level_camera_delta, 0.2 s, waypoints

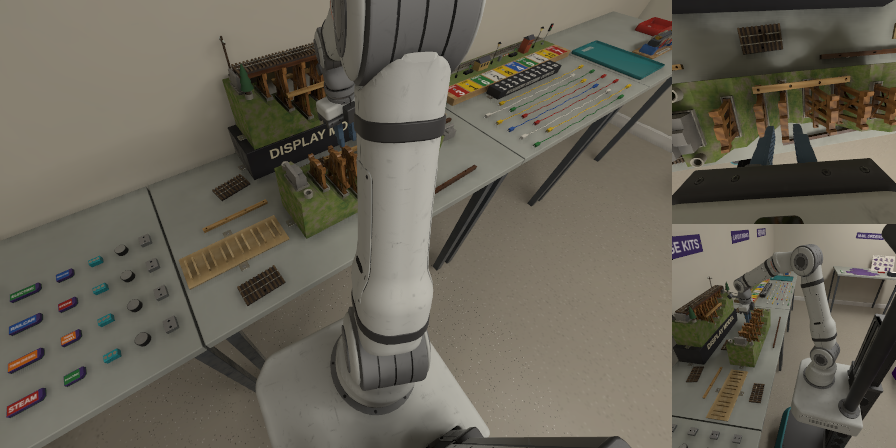R 28 456 612, 13 99 8, 83 -15 54, 24. Base. Head -27 53. Camera 676, 0 80 60, 100 0 0

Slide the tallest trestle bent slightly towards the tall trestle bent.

R500525505499501500497
